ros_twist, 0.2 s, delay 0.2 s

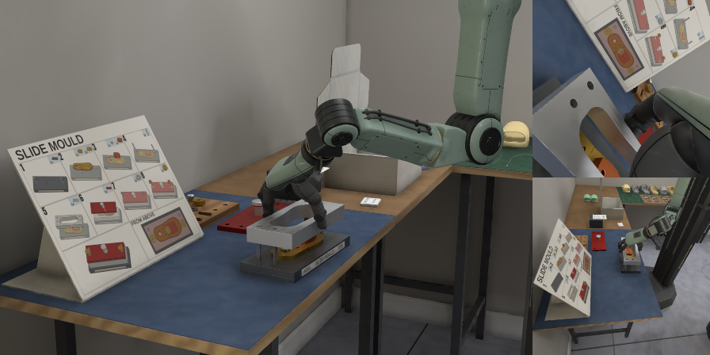R 441 100 89, -16 -39 -91, 93 -37 -1, 97, tips 21 0 149, 31 120 151, 9 113 150, -14 52 67. Base. Camera 286 1601 545, 14 -96 -24, -99 -14 0

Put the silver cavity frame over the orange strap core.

twist: {linear: {x: -0.008, y: 0.014, z: -0.003}, angular: {x: 0.00, y: 0.00, z: 0.00}}
gripper: {position: 0.082}
thumb: {thumb_x: 0.000, thumb_y: 0.000, thumb_z: 0.000}
index: {index_x: 0.000, index_y: 0.000, index_z: 0.000}
middle: {middle_x: 0.000, middle_y: 0.000, middle_z: 0.000}
ring: {ring_x: 0.000, ring_y: 0.000, ring_z: 0.000}
cmd_vel: {linear: {x: 0.000, y: 0.000}, angular: {z: 0.00}}
